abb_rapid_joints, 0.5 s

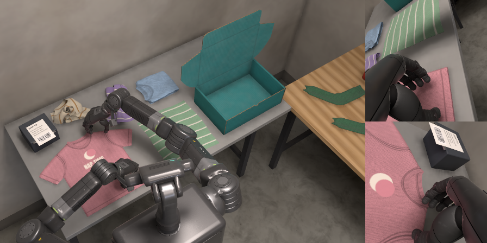R joints 70 11 -49 42 71 -66 -40, 660 -81 50, -1 0 -100, 54 84 -1, 47, tips 15 16 124, 21 77 125, 4 78 125, -12 78 122, -27 80 109. L joints 61 21 -75 108 56 -65 11, 384 -72 44, 1 0 -100, -33 94 -1, 47, tips 15 -16 124, 21 -77 125, 4 -78 125, -12 -78 122, -27 -81 109. Torso joints 288. Base. Camera -396 280 1560, 48 -36 -80, -57 -82 3
T_ROB_R: MoveAbsJ [69.8,11.1,-49.4,42.4,71.3,-65.6,-39.8], vmax, fine, tool0;
T_ROB_R: g_MoveTo 46.6;
T_ROB_R: Set_thumb [15.2,16.0,124.2];
T_ROB_R: Set_index [21.0,77.4,125.5];
T_ROB_R: Set_middle [4.0,78.0,124.9];
T_ROB_R: Set_ring [-12.4,78.1,121.8];
T_ROB_R: Set_little [-27.2,80.2,109.0];
T_ROB_L: MoveAbsJ [61.2,21.1,-74.6,108.3,55.9,-64.6,10.8], vmax, fine, tool0;
T_ROB_L: g_MoveTo 46.7;
T_ROB_L: Set_thumb [15.1,-16.0,124.3];
T_ROB_L: Set_index [20.9,-77.4,125.4];
T_ROB_L: Set_middle [4.1,-77.9,124.9];
T_ROB_L: Set_ring [-12.4,-78.0,121.7];
T_ROB_L: Set_little [-27.5,-80.5,109.0];
Set_torso [287.9];
Set_base [0.0,0.0,0.0];

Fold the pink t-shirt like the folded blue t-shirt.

T_ROB_R: MoveAbsJ [70.6,7.5,-48.9,34.8,71.8,-63.1,-45.1], vmax, fine, tool0;
T_ROB_R: g_MoveTo 47.1;
T_ROB_R: Set_thumb [15.2,15.4,124.4];
T_ROB_R: Set_index [20.9,78.1,125.5];
T_ROB_R: Set_middle [4.0,77.4,124.9];
T_ROB_R: Set_little [-27.2,80.0,109.0];
T_ROB_L: MoveAbsJ [60.2,21.3,-75.4,108.3,55.6,-63.5,9.3], vmax, fine, tool0;
T_ROB_L: g_MoveTo 46.9;
T_ROB_L: Set_thumb [15.5,-16.0,124.3];
T_ROB_L: Set_index [20.9,-78.1,125.5];
T_ROB_L: Set_middle [4.1,-78.0,124.8];
T_ROB_L: Set_little [-27.4,-80.6,109.0];
Set_base [-0.1,-0.1,0.0];
